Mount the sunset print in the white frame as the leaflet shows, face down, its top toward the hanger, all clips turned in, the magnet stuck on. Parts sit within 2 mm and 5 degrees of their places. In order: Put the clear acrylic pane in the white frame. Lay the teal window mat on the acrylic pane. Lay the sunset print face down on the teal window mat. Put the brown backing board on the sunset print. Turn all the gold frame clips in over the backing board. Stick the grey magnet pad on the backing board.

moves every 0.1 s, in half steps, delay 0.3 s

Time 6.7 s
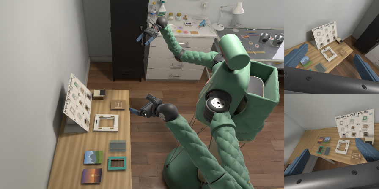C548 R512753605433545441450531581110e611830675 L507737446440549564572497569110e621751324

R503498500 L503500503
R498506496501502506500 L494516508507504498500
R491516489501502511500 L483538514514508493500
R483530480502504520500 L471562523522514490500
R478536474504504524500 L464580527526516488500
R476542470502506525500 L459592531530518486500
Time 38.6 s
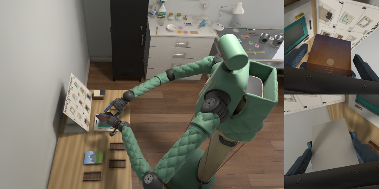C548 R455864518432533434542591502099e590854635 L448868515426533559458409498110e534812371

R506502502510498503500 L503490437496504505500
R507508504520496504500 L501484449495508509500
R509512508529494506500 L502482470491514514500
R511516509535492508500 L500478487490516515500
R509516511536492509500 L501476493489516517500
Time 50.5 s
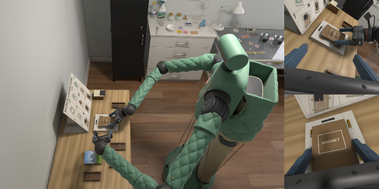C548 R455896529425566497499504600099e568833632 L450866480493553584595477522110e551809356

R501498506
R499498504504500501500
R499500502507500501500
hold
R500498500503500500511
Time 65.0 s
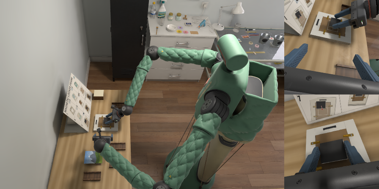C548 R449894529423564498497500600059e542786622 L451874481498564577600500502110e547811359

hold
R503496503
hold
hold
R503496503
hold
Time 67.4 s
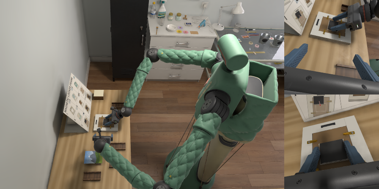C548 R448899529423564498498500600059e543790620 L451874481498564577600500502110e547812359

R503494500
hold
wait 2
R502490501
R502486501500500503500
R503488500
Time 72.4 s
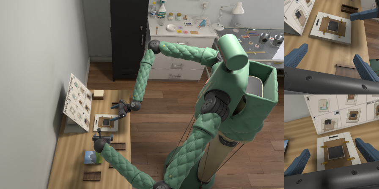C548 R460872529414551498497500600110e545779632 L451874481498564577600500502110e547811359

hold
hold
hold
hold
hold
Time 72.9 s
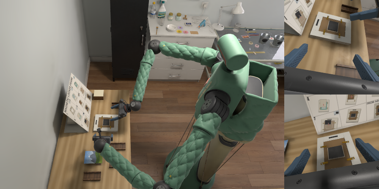C548 R460872529414551498497500600110e545779632 L451874481498564577600500502110e547811359

done
